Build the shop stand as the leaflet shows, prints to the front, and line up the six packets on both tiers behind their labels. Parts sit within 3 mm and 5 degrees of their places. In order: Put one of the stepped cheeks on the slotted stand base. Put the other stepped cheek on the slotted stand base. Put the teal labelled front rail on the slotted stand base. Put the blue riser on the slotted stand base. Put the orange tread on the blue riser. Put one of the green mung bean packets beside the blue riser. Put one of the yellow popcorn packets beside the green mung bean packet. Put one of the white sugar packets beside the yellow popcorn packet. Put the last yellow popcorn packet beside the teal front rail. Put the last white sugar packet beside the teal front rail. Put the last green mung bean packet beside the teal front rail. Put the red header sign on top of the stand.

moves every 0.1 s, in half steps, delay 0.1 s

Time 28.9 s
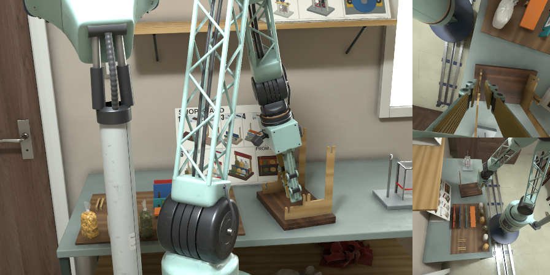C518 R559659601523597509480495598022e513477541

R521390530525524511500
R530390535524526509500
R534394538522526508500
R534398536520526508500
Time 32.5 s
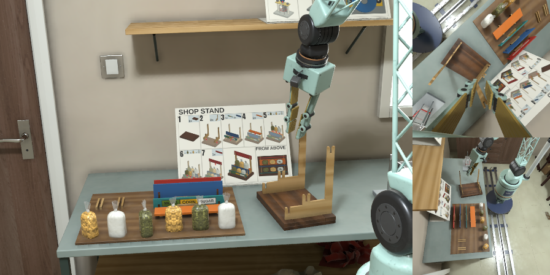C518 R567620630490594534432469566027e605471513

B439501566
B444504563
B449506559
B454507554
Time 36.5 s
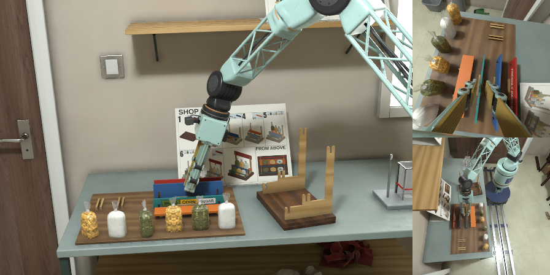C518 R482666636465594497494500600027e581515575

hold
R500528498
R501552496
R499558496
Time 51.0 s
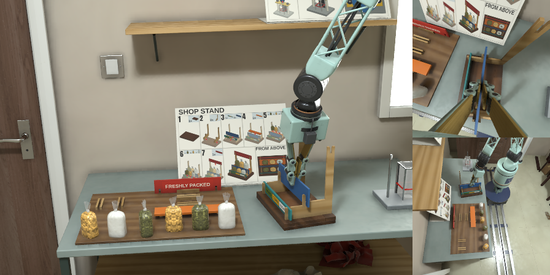C518 R565660626493596528597500524005e619484549

R500528498
R500516498
R500504500
hold
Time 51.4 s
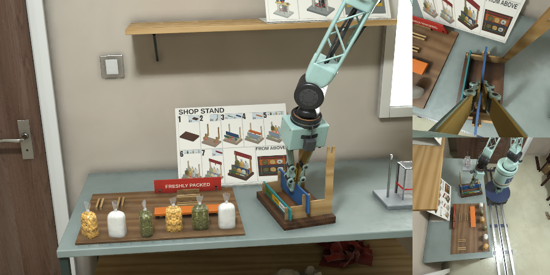C518 R565665625493596529597500524005e616486552

hold
R500502500500500500512
R500502500
hold
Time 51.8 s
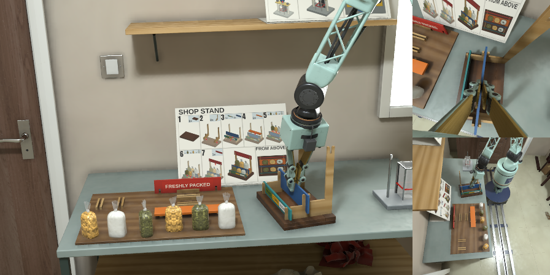C518 R565665626493596529597500524005e616486552

hold
hold
hold
R500476500
R498452500500498500500
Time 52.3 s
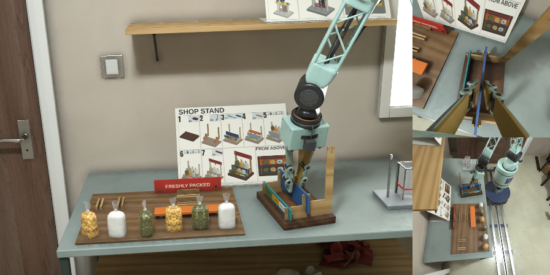C518 R565665626493596529597500524018e616486552

R483434497500492500500
R463440498500484502500
R442458496500472502500
R427476495502466502508
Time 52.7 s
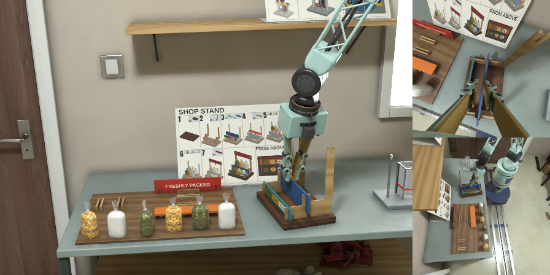C518 R561654625491595528596501530018e621483546

R415494495502462502500
R413500494504462501516
R415504495504460501500
R414506491504460499508
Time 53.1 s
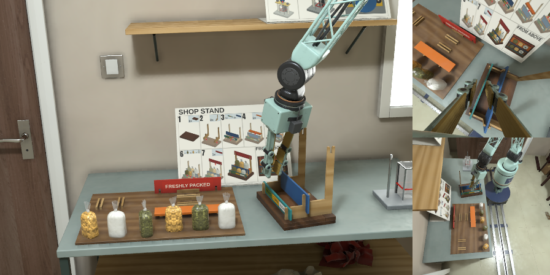C518 R545651624484595527585499552034e617484546

R415506493504462497500
R414510491504462497508
R414508491501462496500
R415508493501462496508
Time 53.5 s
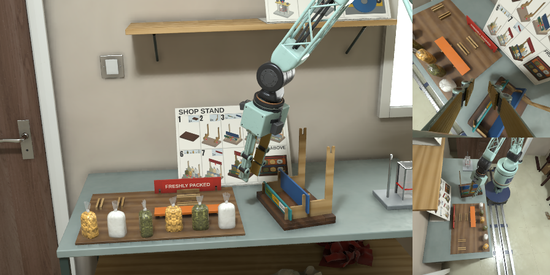C518 R528652623481595524568495573050e608488548

R415510493501462494500
R419512492500462492506
R419510492498462490500
R419512494496464491500
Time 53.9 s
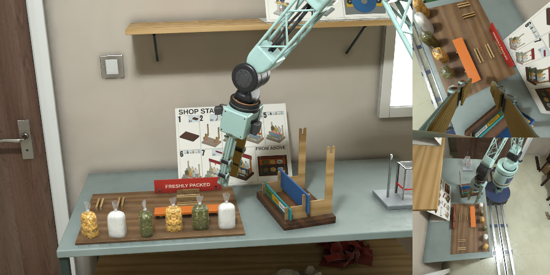C518 R511653622481596520545491589064e597494551

R421512492496464489500
R423516494493466487500
R427516493493466487500
R429520494491468486500
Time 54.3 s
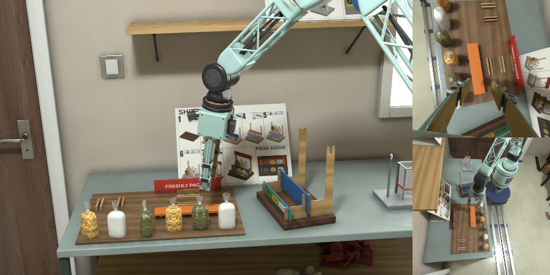C518 R495656620487599512520491598064e583503556

R435528493489470486500
R442536496489474486500
R461540498492482489500
R479538498495492495500
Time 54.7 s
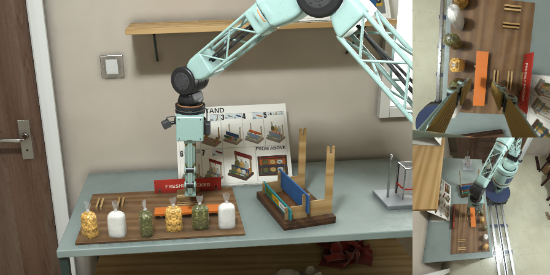C518 R481661619498600502498498600064e568516562

R494526501498498500500
hold
hold
R500498500
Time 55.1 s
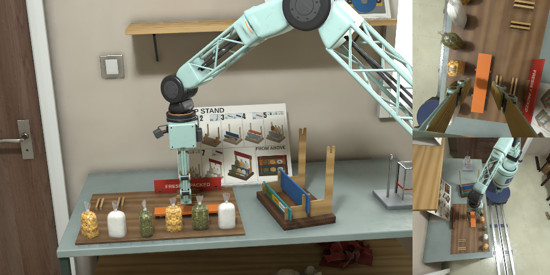C518 R478666619501600500494500600064e563522564

R500504500
R500526500
R502548502
R502552502
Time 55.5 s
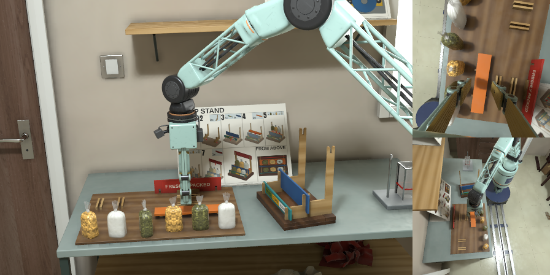C518 R478668619500600500494500600064e563522565

R500536500
R500518500
hold
hold
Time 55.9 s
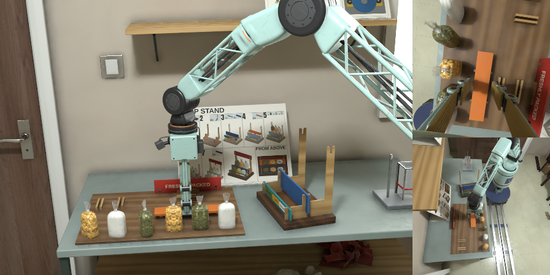C518 R478676619500600500494500600064e561526566

R500498500500500500480
hold
hold
hold
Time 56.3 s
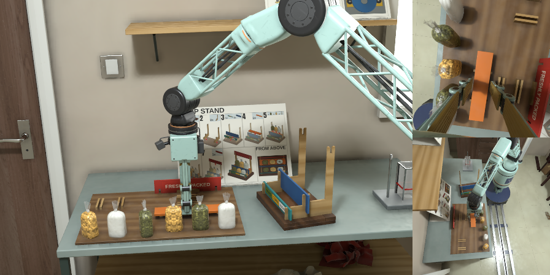C518 R479676619500600500494500600049e561526566

hold
hold
R508474500501504504495
R521448502504510507500
R546432505507518513500
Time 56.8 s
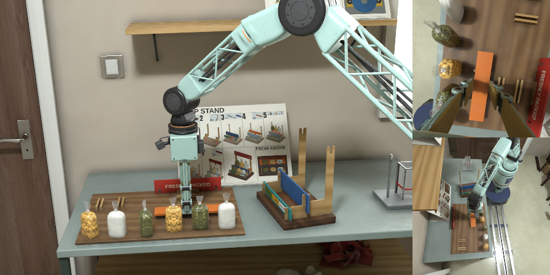C518 R479675619500600500495500600047e562524566

R563442509508526517500
R574452511506532517500
R576458513503534516500
R578466512501534514500
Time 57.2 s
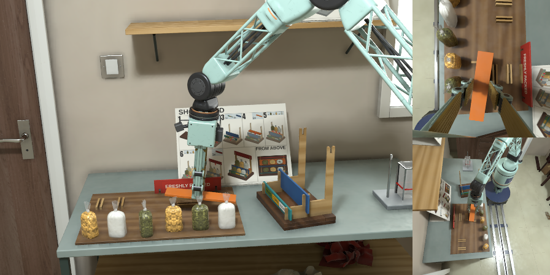C518 R490663621488599507513495599047e578509561

R580468512499534513500
R582468512497534513500
R582470513494534511500
R584468511492534512500
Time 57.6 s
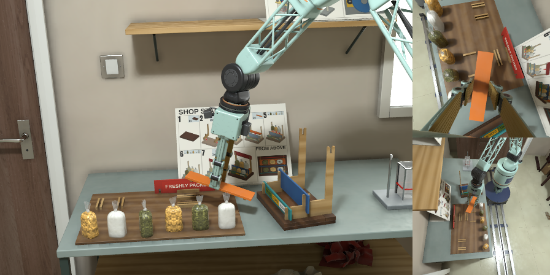C518 R507656623478597511537498593047e594497557

R584470511490534510500
R584472513488534511500
R584474513486534509500
R582474512483534508500
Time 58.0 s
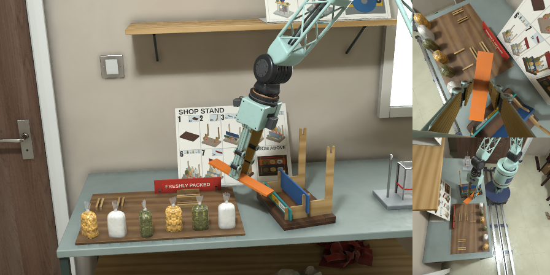C518 R524650626471595511558508581047e610489554

R582474512481532508500
R582478513479530508500
R584482513479530508500
R584488513477530507500
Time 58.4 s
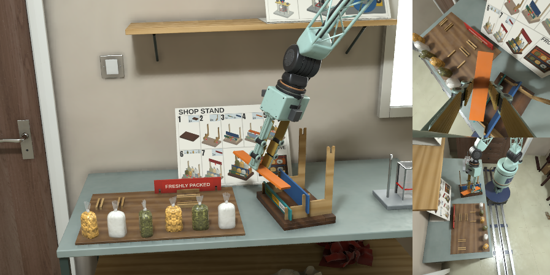C518 R541645628466594507574522563047e623485553

R584494513475528507500
R584504513473526508500
R582512513473524508500
R578524512471522508500
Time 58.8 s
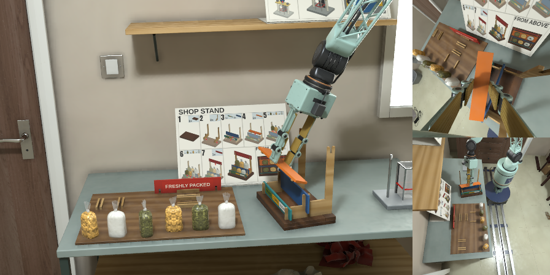C518 R559643630459591499583537542047e633483557

R570534512473518506500
R549540508480512504500
R525538503490506500500
R508524500
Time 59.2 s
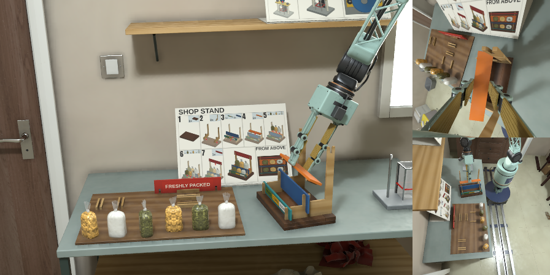C518 R573649632452587489584549523047e639487568

R502510500
hold
R500500500500500500500
hold
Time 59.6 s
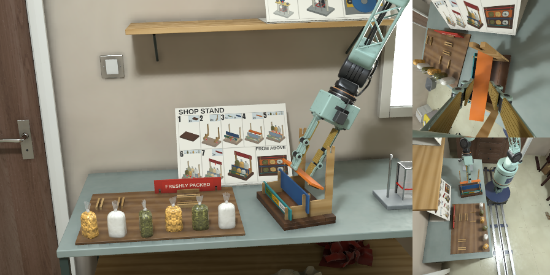C518 R574652632453588488585548521047e639488570

R500502502
R504512501502500502500
R509524502
R509530502504502501500
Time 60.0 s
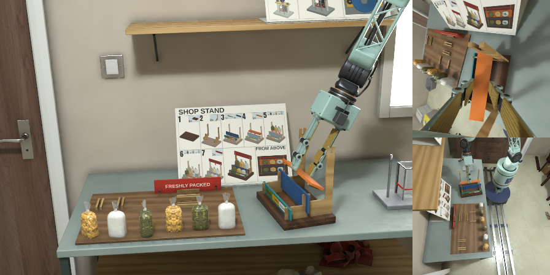C518 R574653632453587488585548522047e639489571

R509530502504502501500
R506524501
R504518499
R501508496
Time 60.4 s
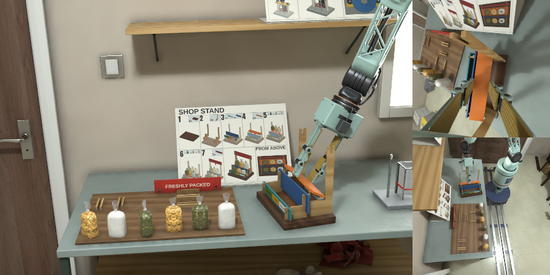C518 R576659633451587491584549522047e639490574

R501504494
R501502496498500498500
R502506500496500499500
R498510502494500499500
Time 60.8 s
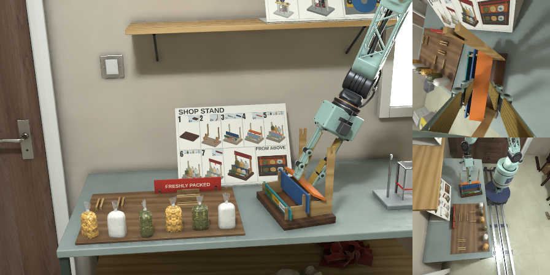C518 R576660632452587491585549522047e639491575

R496514501
R494516501
R494520499502500500506
R494520499502500500504
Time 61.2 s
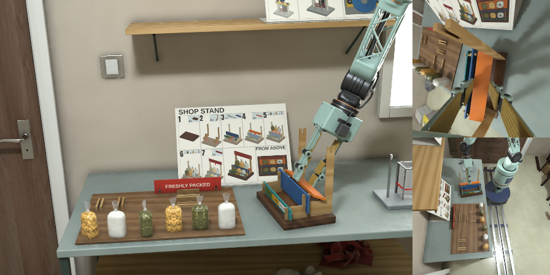C518 R576662632452587488585549520048e638492578

R494520499
R498512498
hold
hold
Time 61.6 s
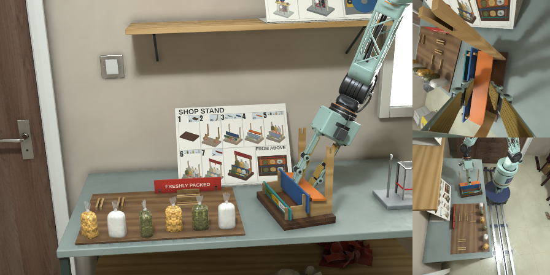C518 R575665632453587489585549521046e636493579

hold
R500500500500500500507
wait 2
R500500500500500500510
R502502502500500500505
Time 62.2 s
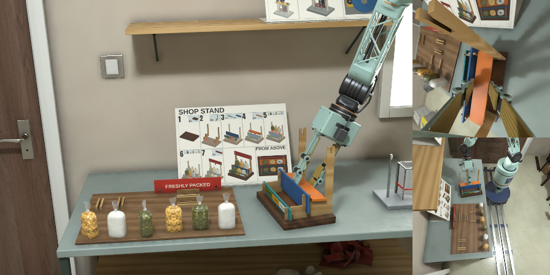C518 R575666632453587489585549521046e636493579

hold
R500500500
hold
hold
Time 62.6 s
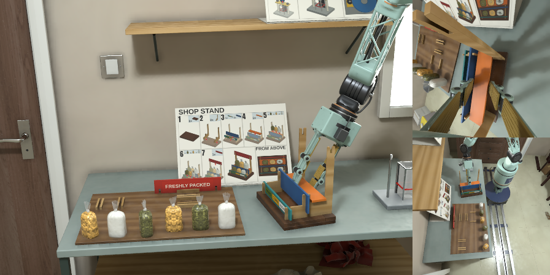C518 R575666632453587489585549521051e636494580

hold
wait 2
R513478503
R522456506
R517440503508494498500
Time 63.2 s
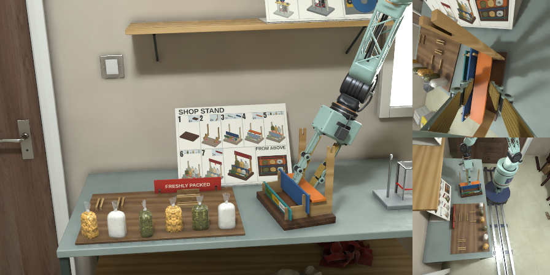C518 R577663633453587489585549521051e637493579

R499446496515490495500
R476456484525484491500
R459468480531480490500
R444478475532476489500
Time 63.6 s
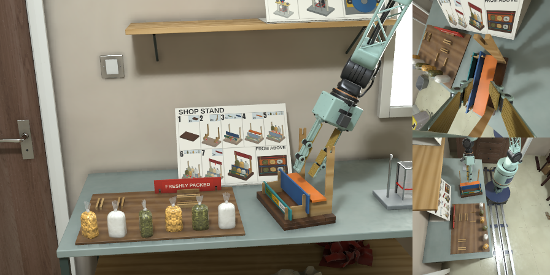C518 R575653631457590497584542534051e639486566

R439480474531474492500
R433484471529472492500
R430488470527472492503
R424488467525470493500
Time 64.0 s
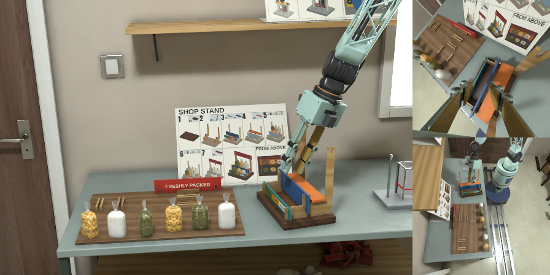C518 R562649626463593509578526557051e634482553

R423486465523468493500
R419488466519466494500
R417488464517464494500
R417490464513462495500
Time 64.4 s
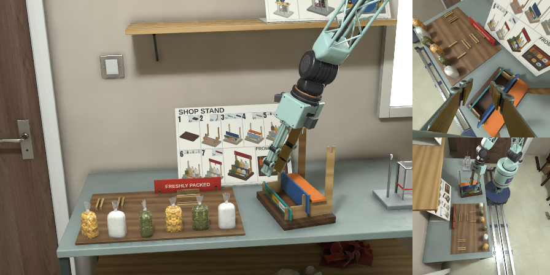C518 R546647619466593516564510576054e627481545

R415490463511462496500
R413490463509462496500
R410490461508460498500
R412492461506460499500
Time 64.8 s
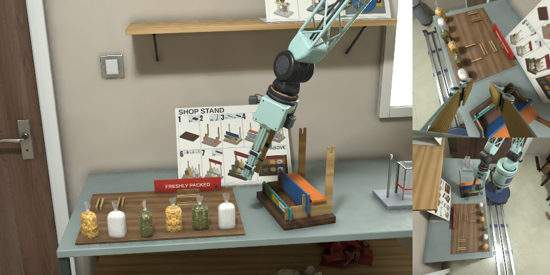C518 R528645611467593515541500591054e619482542

R412494461502458500500
R410496461500458500500
R413500463498458502500
R415510463495460503500
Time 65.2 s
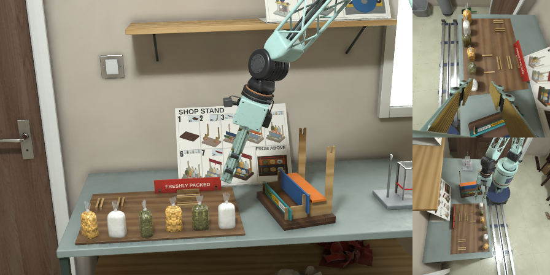C518 R512643605467594509517496599054e610485543

R422520467493464506500
R440532478493474506500
R465534487495486505500
R487522497
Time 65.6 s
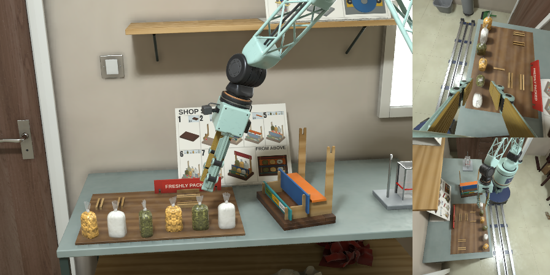C518 R496648598466594498491499600054e598491547

R498510498
hold
hold
R498522502
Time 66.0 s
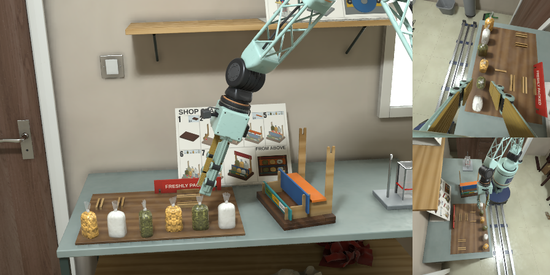C518 R495650598464593496490500600054e596493549

R494544501500498500500
R488566500
R487566499
R488560500
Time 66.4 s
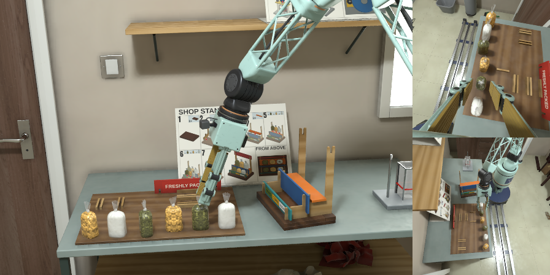C518 R493660598465593496489500599054e592496552

R492548500
R494534499
R496524499
R498512498
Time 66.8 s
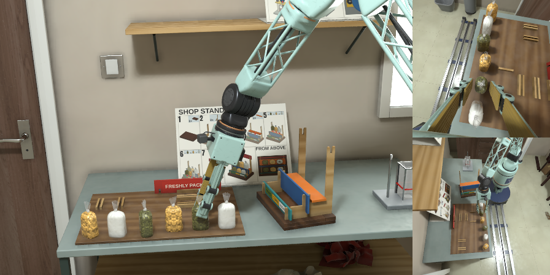C518 R492669598465593496489500599054e586501556

hold
hold
R500500500500500500478
hold
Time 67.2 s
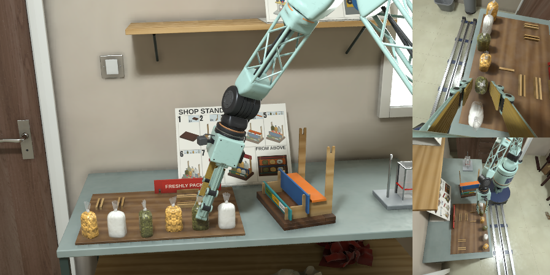C518 R491670598464593496489500599054e585502556

hold
hold
hold
hold
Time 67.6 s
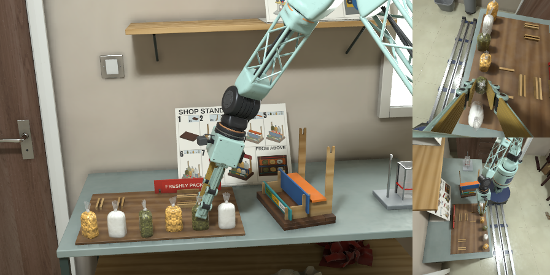C518 R491670597465593496489500599033e585502556

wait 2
R504472509500504500500
R507446523502512500500
R518434547504522499500
R528446566506532499500
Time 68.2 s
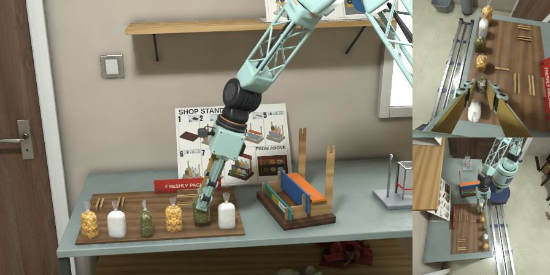C518 R493663601464593499495499600033e588500555

R543456571506538499500
R556462562504538499500
R566468554504540499500
R573474548502540498500
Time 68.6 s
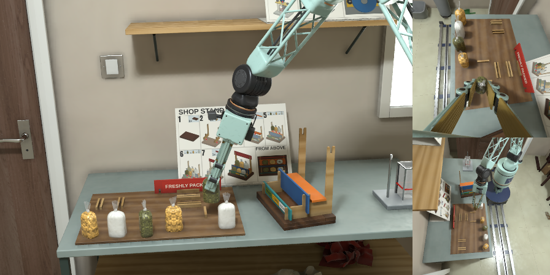C518 R502654614465593510520497598033e597494553

R578474541502540498500
R580476539502540498500
R583476536500540498500
R583476536500540498500
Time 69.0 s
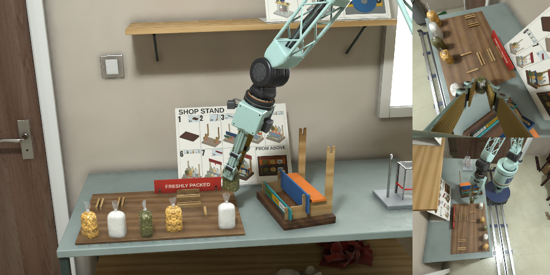C518 R518649622469593519547498588032e606489550

R585478537500540498500
R585478533498538498500
R585478533498540498500
R585480533497540496500
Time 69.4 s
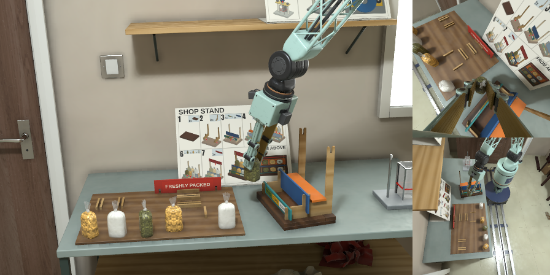C518 R535644629474593525569500572032e616485547

R584480531500540498500
R585482535500540498500
R585484533500540498500
R585486533501540496500
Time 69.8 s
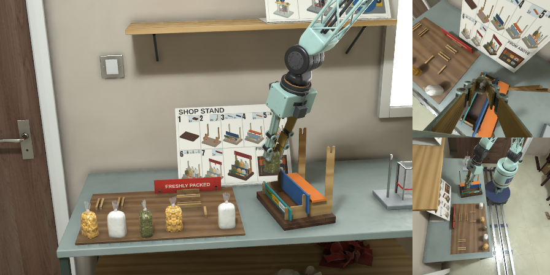C518 R552640636480593530586502550032e624482545

R580500532501538496500
R574510530501534496500
R551522520502524498500
R529530510504514497500
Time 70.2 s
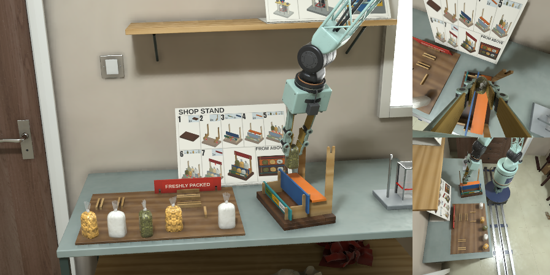C518 R568640642488594533596502528032e629480545

R511524504
R504510499501502496500
hold
hold
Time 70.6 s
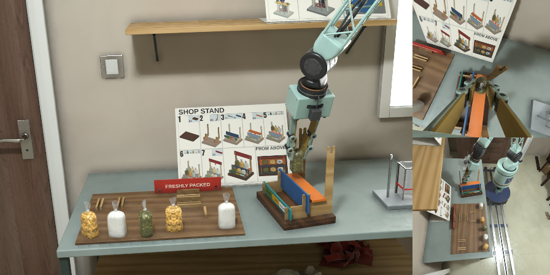C518 R570644643491593535597501524032e628481547

R498520500
R498536498
R498540500
R500526500500500500511
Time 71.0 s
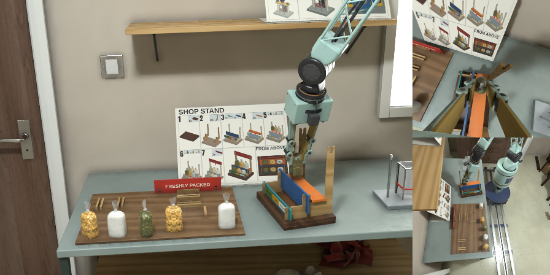C518 R570649643492593535597500524032e626482549

hold
R500506500
hold
hold
